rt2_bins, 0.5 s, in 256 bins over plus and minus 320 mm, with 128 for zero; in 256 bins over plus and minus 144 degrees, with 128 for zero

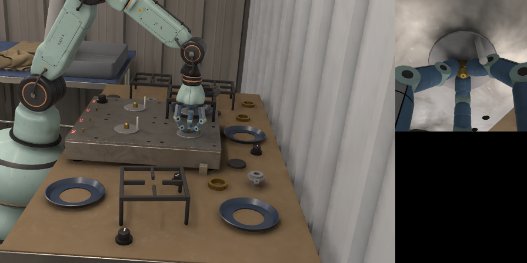R 439 -52 99, 0 0 -100, -8 -100 0, 8, tips 0 -10 145, 13 7 141, -8 7 145. Base. Camera 450 -1466 659, 1 93 -37, 100 2 7

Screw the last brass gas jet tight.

0 128 128 128 128 128 123 239 128 128 128 128 128 128 128 128 128 128 128 128
